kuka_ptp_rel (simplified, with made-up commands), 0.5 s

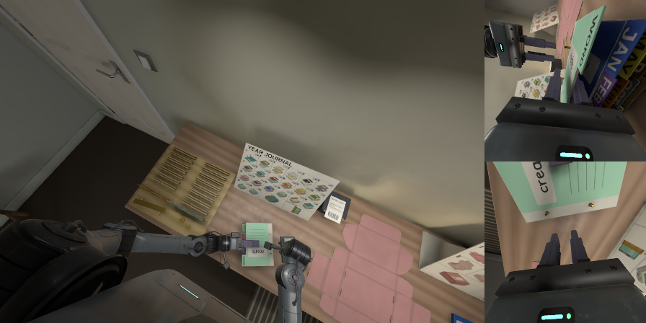R joints -27 3 -19 107 20 -80 61, 244 -156 100, -2 3 -100, 88 47 0, 24. L joints -7 23 -69 69 10 33 98, 202 -46 78, 46 -87 -19, -9 17 -98, 20. Torso joints 754. Base. Head 29 68. Camera 210 27 981, 33 18 -93, 48 -88 0

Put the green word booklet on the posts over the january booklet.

R: PTP_REL {A1 0.04, A2 -0.03, A3 0.03, A4 -0.05, A5 -0.02, A6 0.02, A7 -0.02}
L: PTP_REL {A1 -2.22, A2 6.75, A3 -1.08, A4 3.83, A5 2.49, A6 3.00, A7 1.22}
